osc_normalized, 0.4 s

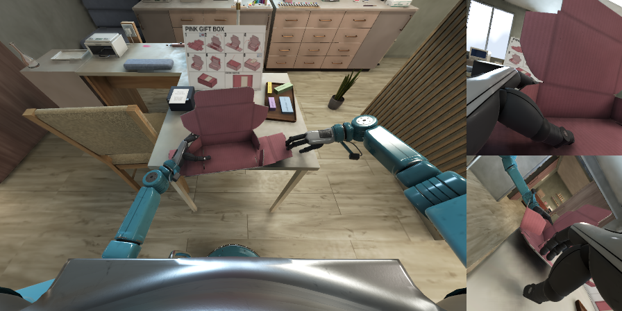R 525 -253 816, 15 46 -88, -5 89 45, 58, tips 15 11 124, 21 83 125, 4 83 125. L 538 120 805, 39 -84 -38, -88 -21 -43, 87, tips 25 -3 125, 21 -107 124, 4 -103 125. Base. Head 0 56. Camera 148 0 1323, 56 0 -83, 0 -100 0

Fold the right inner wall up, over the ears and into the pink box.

[-0.017, 0.073, 0.078, 0.338, 0.076, 0.042, -0.73, 0.000, -0.059, 0.000, 0.000, 0.060, 0.000, 0.000, 0.060, 0.001, 0.000, 0.000, 0.000, 0.000, 0.000, 0.000, -0.85, 0.004, 0.006, -0.004, 0.000, 0.000, 0.000, 0.000, 0.000, 0.000, 0.000, 0.000, 0.000, 0.000, 0.000]
